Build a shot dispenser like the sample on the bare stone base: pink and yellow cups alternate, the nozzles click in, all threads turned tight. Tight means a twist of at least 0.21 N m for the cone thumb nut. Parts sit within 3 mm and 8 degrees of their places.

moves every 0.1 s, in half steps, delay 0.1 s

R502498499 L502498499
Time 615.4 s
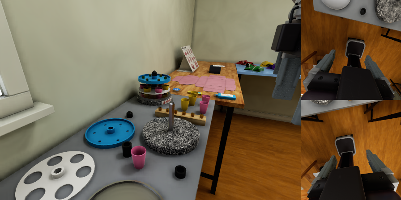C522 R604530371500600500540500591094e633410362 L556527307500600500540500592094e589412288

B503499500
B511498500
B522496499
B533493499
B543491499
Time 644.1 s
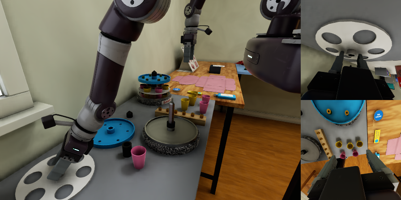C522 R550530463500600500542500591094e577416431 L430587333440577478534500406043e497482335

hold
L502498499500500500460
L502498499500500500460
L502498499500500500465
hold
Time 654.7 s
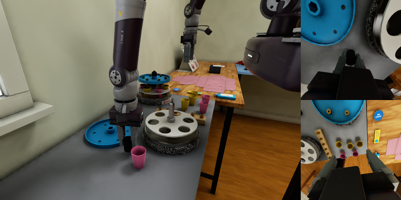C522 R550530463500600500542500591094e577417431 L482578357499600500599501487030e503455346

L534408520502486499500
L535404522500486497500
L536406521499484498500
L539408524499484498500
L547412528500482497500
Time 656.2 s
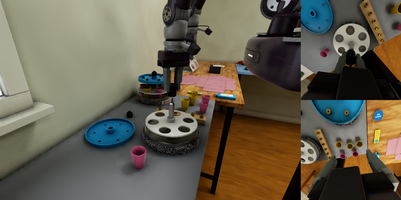C522 R550530463500600500542500591094e577417431 L518543381500600500594500534030e535423356

hold
hold
L504518499
L506536498
L504538499500500500500
L502532499
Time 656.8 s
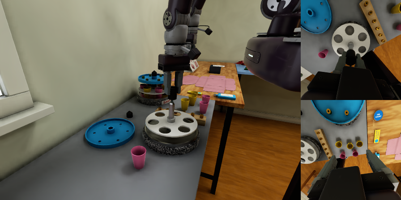C522 R550530463500600500542500591094e577417431 L519548381500600500594500534030e534427360

L502534496
L502542496
L503554498
L503558498
L503546498
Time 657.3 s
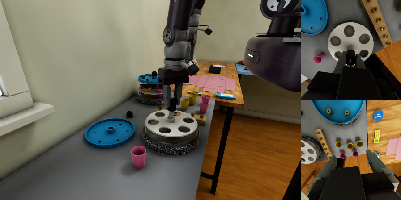C522 R550530463500600500542500591094e577417431 L519560381500600500594500534030e530438365

L503530498
L503514498
hold
hold
hold
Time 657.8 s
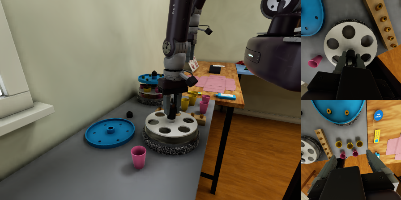C522 R550530463500600500542500591094e577417431 L519565381500600500594500534030e529441366

L500498500
hold
hold
hold
hold
hold
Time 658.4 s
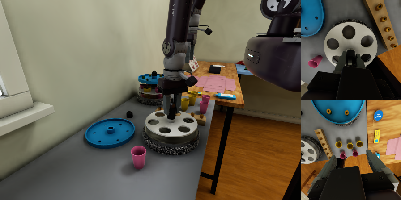C522 R550530463500600500542500591094e577417431 L519565381500600500594500534030e529441366

hold
hold
hold
L502498499500500500518
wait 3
L501488494
L501470494
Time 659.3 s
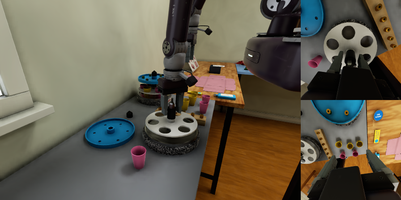C522 R550530463500600500542500591094e577417431 L519565381500600500594500534048e530441366

L505454479500498500500
L511450449500494500503
L507454422500492500506
L496462407500488500500
L480474404500486500504
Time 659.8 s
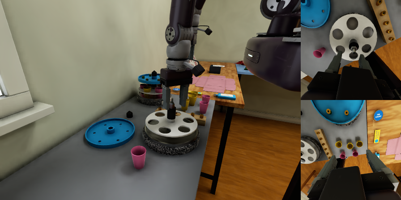C522 R550530463500600500542500591094e577417431 L520554369500600501592500538054e529428355

L460486408500486500500
L445502417499486498500
L435518428499484498500
L431536443500486500503
L430554459500488500500
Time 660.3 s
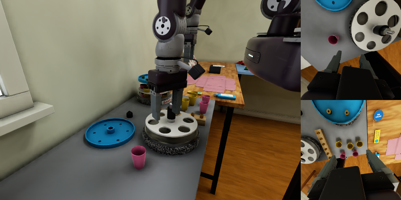C522 R550530463500600500542500591094e577417431 L507554348500600500586500551061e516430340

L431566475500490500500
L436570486500492503500
L452562490500494503500
L471550493
L486534498
